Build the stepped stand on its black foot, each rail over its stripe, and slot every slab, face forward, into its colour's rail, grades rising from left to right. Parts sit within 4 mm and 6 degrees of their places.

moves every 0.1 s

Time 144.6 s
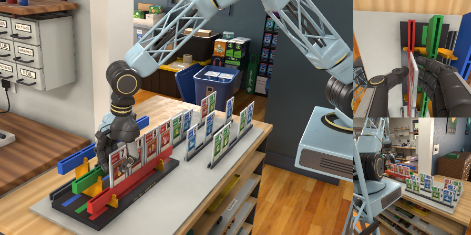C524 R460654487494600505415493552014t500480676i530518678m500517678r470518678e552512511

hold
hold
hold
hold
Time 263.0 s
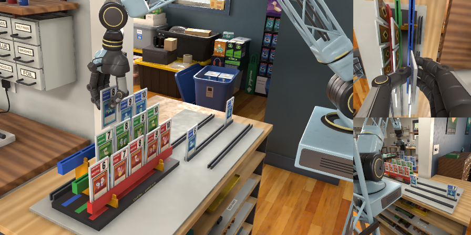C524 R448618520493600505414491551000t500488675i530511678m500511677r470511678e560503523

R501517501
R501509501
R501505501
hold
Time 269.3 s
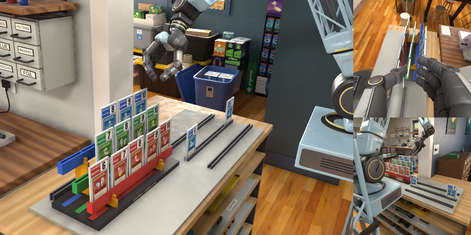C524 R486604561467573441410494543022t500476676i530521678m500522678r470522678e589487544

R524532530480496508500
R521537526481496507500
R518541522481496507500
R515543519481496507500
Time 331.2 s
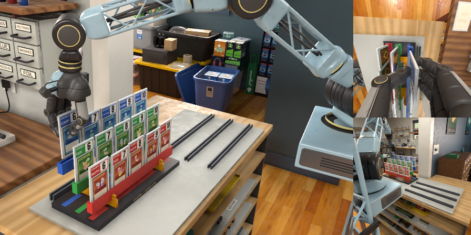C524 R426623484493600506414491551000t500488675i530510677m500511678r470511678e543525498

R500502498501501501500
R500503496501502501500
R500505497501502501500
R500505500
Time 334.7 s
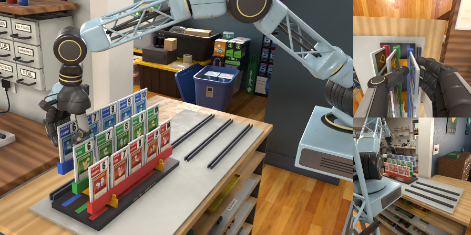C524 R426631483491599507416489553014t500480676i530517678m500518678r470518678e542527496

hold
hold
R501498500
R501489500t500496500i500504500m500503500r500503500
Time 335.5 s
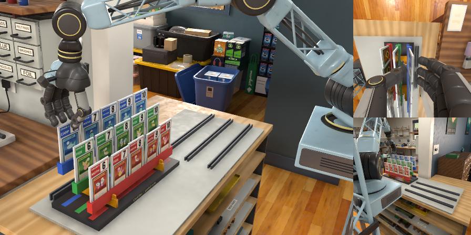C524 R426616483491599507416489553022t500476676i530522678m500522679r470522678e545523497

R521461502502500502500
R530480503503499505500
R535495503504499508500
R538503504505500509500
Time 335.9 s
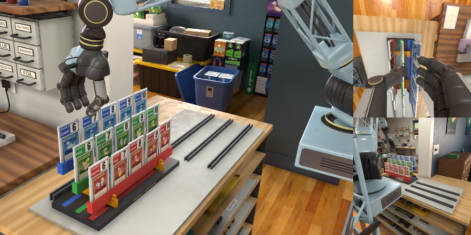C524 R439606484482598512417478551023t500476676i530522678m500522679r470523678e559507496

R539507504506500509500
R540515504506499510500
R541521504506499512500
R538530504506500511500
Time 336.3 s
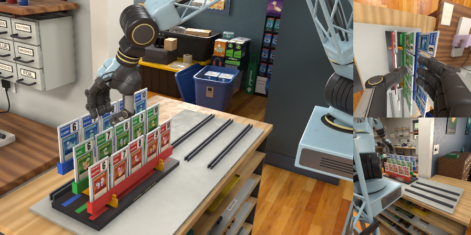C524 R455612485466592520421461548023t500476676i530522678m500522679r470523678e577494492

R531542503506500509500e518496481
R520548502504500506500
R510540501
R504524500
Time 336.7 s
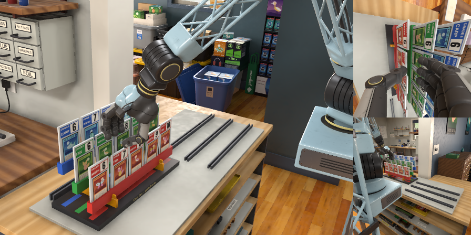C524 R463630486460588524424453546023t500476676i530522678m500522679r470523678e581495484

R501512500
R500505500
hold
hold
hold
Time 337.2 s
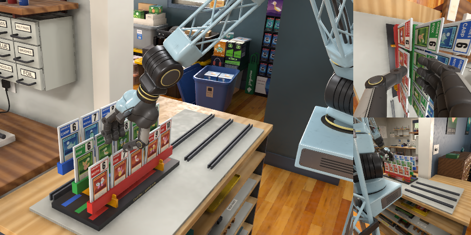C524 R463632486460588524424453546023t500476676i530522678m500522679r470523678e579496483

R498512501
R497524502
R497531502
R499527501
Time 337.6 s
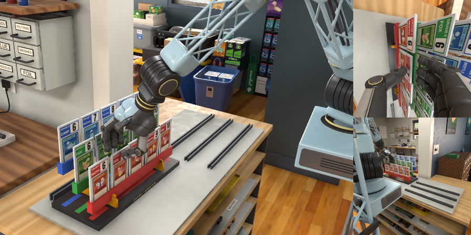C524 R462638486460589524424454546023t500476676i530522678m500522679r470523678e575500480

R499516501
R497506502
R497501503
R498499502
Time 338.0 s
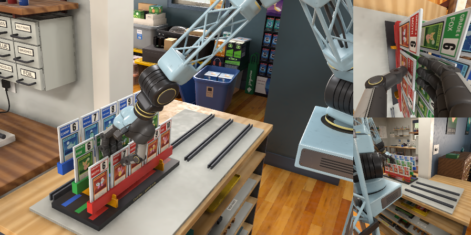C524 R461645487460588524424453546023t500476676i530522678m500522679r470523678e572503479

R498499501
hold
R499500501
hold
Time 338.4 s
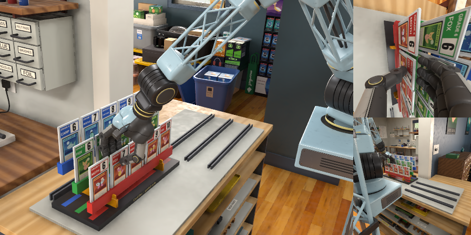C524 R460644487460588524424453546023t500476676i530522678m500522679r470523678e572503479

hold
hold
hold
hold
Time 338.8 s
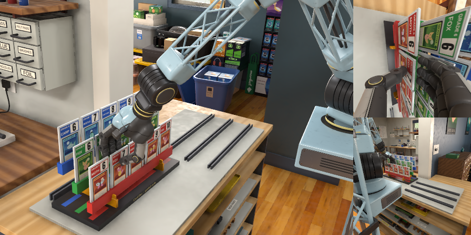C524 R460644487460588524424453546023t500476676i530522678m500522679r470523678e572503479

R501499500
R503499499
R503495499
R501489500
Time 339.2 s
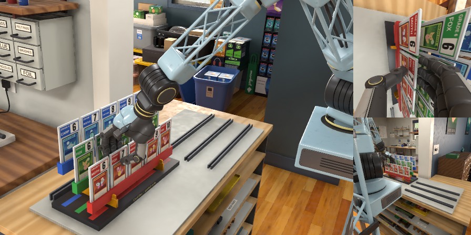C524 R461644487460588524424453546023t500476676i530522678m500522679r470523678e573502479

R500481501
R500477501
R500476500
R500480500
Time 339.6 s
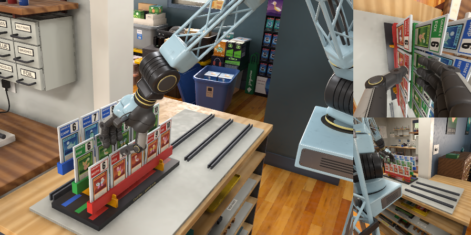C524 R461635487460588524424453546023t500476676i530522678m500522679r470523678e577498482

R500488500
hold
hold
hold
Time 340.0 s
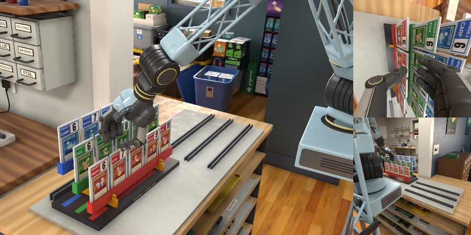C524 R461632487460588524424453546023t500476676i530522678m500522679r470523678e578497484

hold
hold
R500498500
R500490500
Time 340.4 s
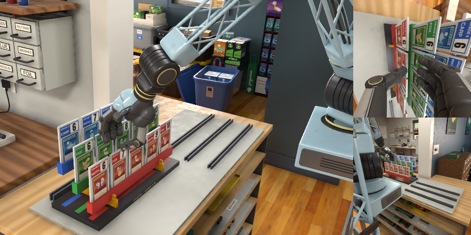C524 R461632487460588524424453546023t500476676i530522678m500522679r470523678e578497484

R501479501
R504465505
R507455511
R516458525
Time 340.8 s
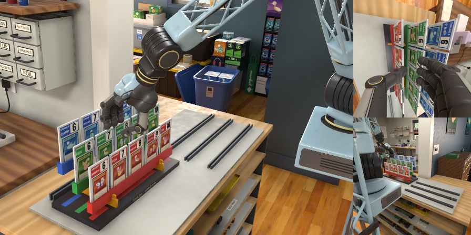C524 R462618489460588524424453546023t500476676i530522678m500522679r470523678e585491489

R524468538
R529483548
R532497551
R532513551501500500500
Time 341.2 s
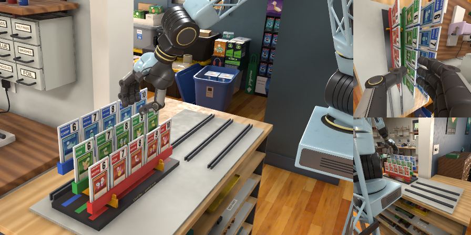C524 R474610507460588524424453546023t500476676i530522678m500522679r470523678e598483500

R529525546
R521536535
R513542522
R506537510
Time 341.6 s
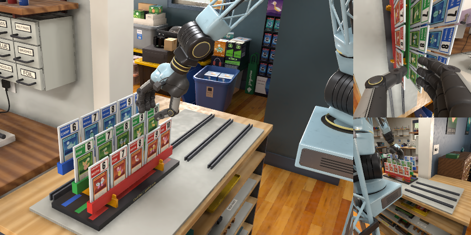C524 R484624522459588524424453545023t500476676i530522678m500522679r470523678e597483502

R502526503
R501514501
R500507500
hold
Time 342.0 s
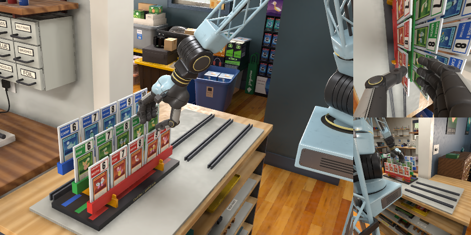C524 R485631523460588524424453545023t500476676i530522678m500522679r470523678e592485499

hold
hold
R500507500
R500515500
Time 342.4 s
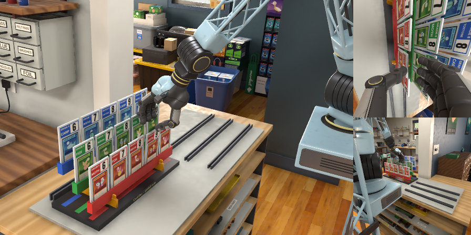C524 R485632523460588524424453545023t500476676i530522678m500522679r470523678e591486499

R499522500
R499524501
R500522501
R500518500
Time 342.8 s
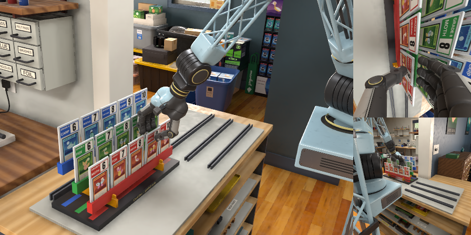C524 R484642523460588525424453545023t500476676i530522678m500522679r470523678e584490494

R499510501
R497503502
R497499503
R498499502
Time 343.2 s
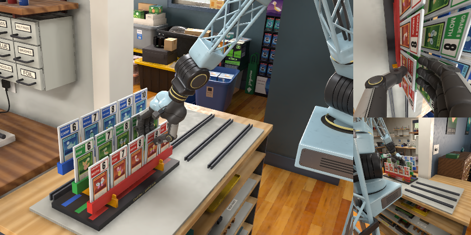C524 R483645524460588525424453545023t500476676i530522678m500522679r470523678e582492493

R498500501
R498500501
hold
hold
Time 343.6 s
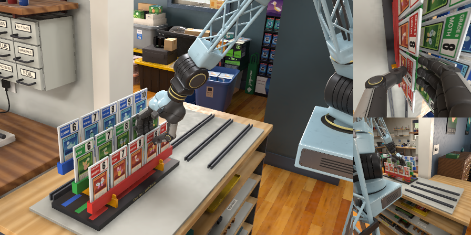C524 R483645524460588524424453545023t500476676i530522678m500522679r470523678e581492493

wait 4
R501500499
R502499499
R502495499
R501489500
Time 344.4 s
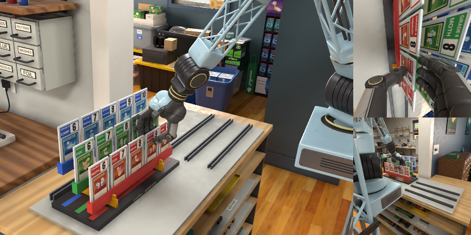C524 R483644524460588524424453545023t500476676i530522678m500522679r470523678e582491493

R501482500
R501476500
R500476500
R500479501
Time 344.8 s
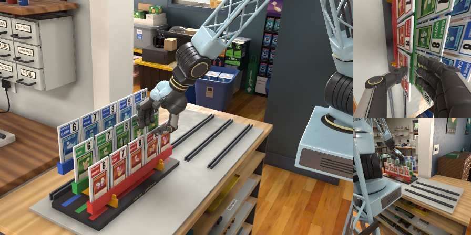C524 R483635523459588524424453545023t500476676i530522678m500522679r470523678e588487498

R500488501
hold
hold
hold
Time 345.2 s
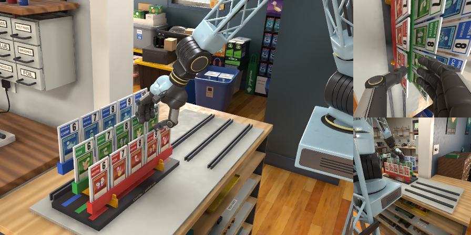C524 R483632524460588524424453545023t500476676i530522678m500522679r470523678e591486499

hold
R502512499
R502524499
R501530499
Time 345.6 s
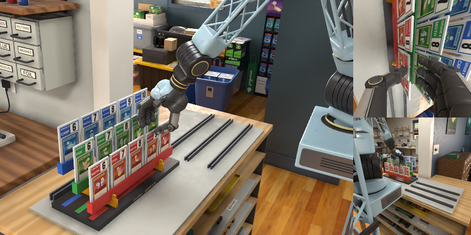C524 R484637523460588524424453545023t500476676i530522678m500522679r470523678e587488497

R500526500
R499516501
R497506502
R496500502
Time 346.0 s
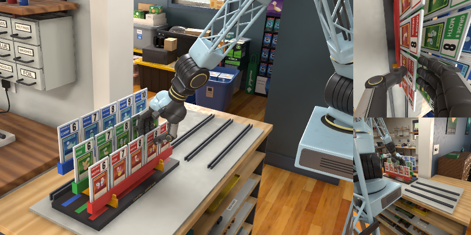C524 R483644523460588525424453545023t500476676i530522678m500522679r470523678e582492493

R497499502
hold
R499500501
R499500502
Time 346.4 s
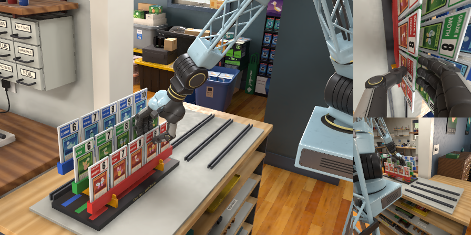C524 R482644524460588524424453545023t500476676i530522678m500522679r470523678e581492493

hold
hold
hold
hold
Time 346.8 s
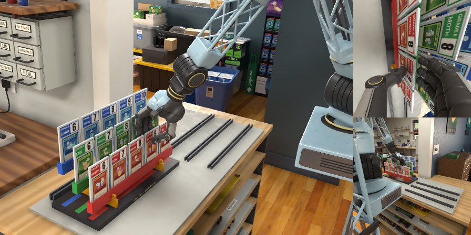C524 R482644524460588524424453545023t500476676i530522678m500522679r470523678e581492494

hold
R501500499
R503499498
R503495499
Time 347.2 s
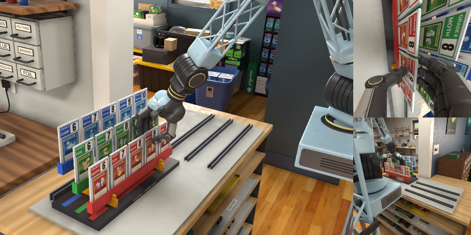C524 R483644524460588524424453545023t500476676i530522678m500522679r470523678e582492493

R501489500
R500481501
R500476500
R501476500
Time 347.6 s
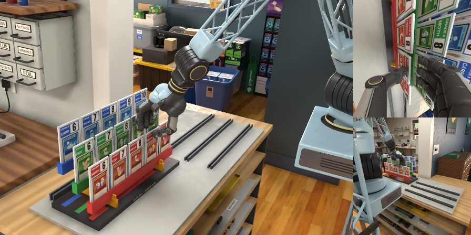C524 R483637524460588524424453545023t500476676i530522678m500522679r470523678e587488497

R500480500
R500488500
R500496500
hold
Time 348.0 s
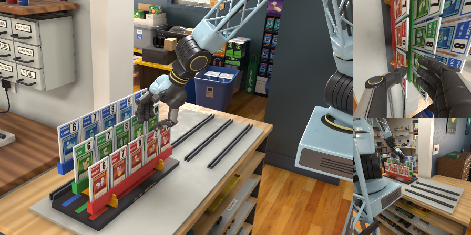C524 R483632524460588524424453545023t500476676i530522678m500522679r470523678e590486499

hold
hold
R503507500
R504514499
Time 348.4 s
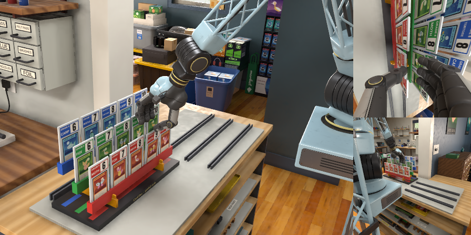C524 R484634524460588524424453545023t500476676i530522678m500522679r470523678e590486499

R503521498
R502524499
R501522500
R500517501
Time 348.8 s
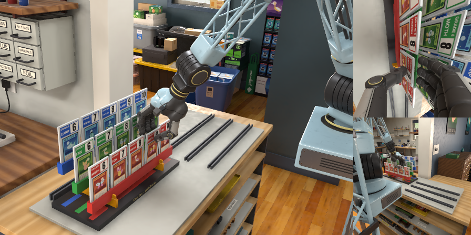C524 R484643523460588524424453545023t500476676i530522678m500522679r470523678e584490494

R498510502
R496503503
R496500502
R497499502
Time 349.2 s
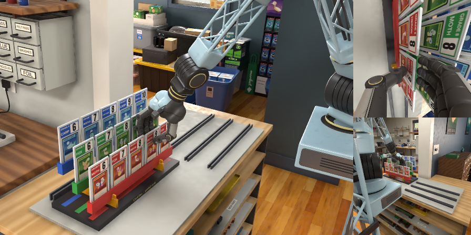C524 R483645524460588524424453545023t500476676i530522678m500522679r470523678e581492493

hold
R498500501
hold
R499500501
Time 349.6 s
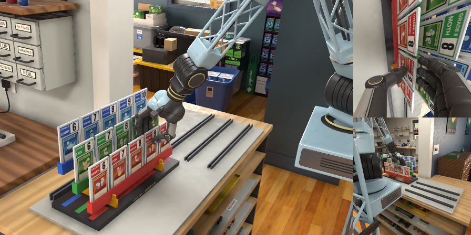C524 R482645525460588524424453545023t500476676i530522678m500522679r470523678e581492494

hold
hold
hold
hold
hold
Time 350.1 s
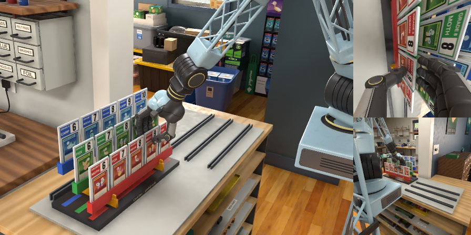C524 R482644525460588524424453545023t500476676i530522678m500522679r470523678e581492494

R501500500
R501500499
hold
hold
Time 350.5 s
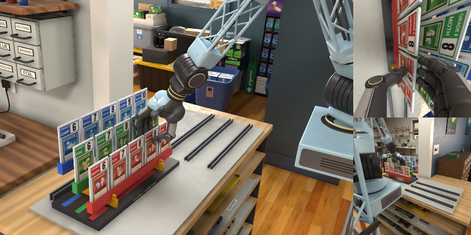C524 R482644524460588524424453545023t500476676i530522678m500522679r470523678e581492493

R501500500
hold
hold
R501499500
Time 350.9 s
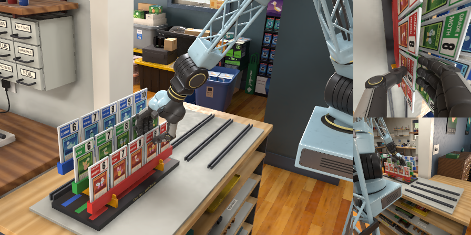C524 R483645524460588524424453545023t500476676i530522678m500522679r470523678e581492493

hold
R501500499
R501500499
R501495500
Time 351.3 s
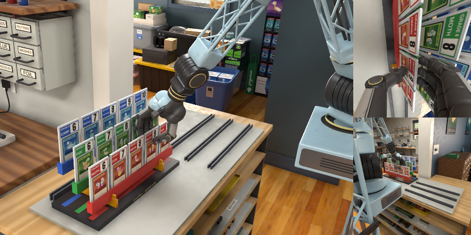C524 R483644524460588524424453545023t500476676i530522678m500522679r470523678e582492493

R501489501
R501481501
R500476500e515487519
R500476500e515488519
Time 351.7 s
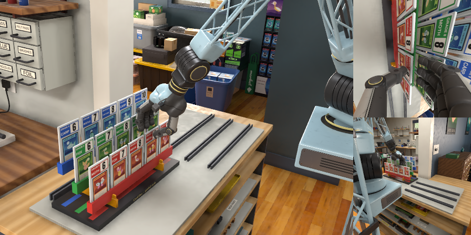C524 R483637524460588524424453545023t500476676i530522678m500522679r470523678e586488497

R500480501e513491514
R500488500e508495507
Re503498502
hold
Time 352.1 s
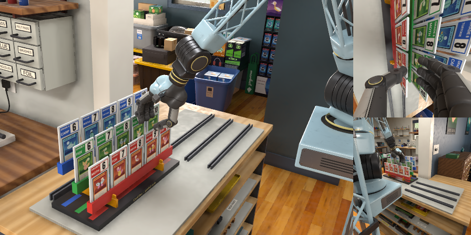C524 R483632524460588524424453545023t500476676i530522678m500522679r470523678e590486501

hold
hold
R500491500
R500479500
